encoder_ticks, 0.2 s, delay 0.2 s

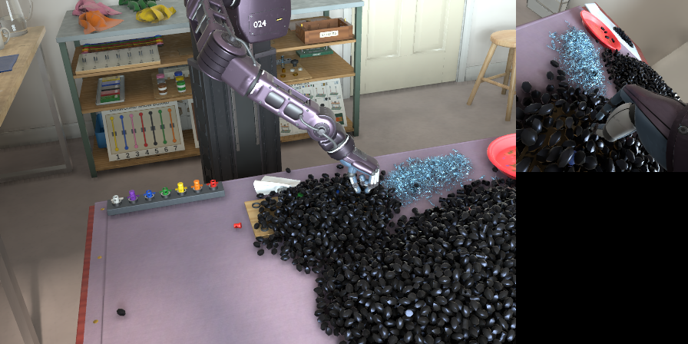R joints 76 24 -117 73 86 -18 1, 551 -27 40, 0 0 -100, 61 79 0, 2, tips 13 28 104, 13 49 105, 5 37 62, -8 34 55, -18 33 50. Torso joints 663. Base. Camera 1402 -781 733, -76 42 -49, 52 85 -7
2915,2319,711,2875,3021,1843,2062,2,13,28,104,13,49,105,5,37,62,-8,34,55,-18,33,50,663,0,0,2048

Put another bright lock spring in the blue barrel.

2872,2321,758,2837,3140,1828,1952,1,13,27,104,13,48,105,5,37,61,-8,35,54,-18,33,49,663,0,0,2048
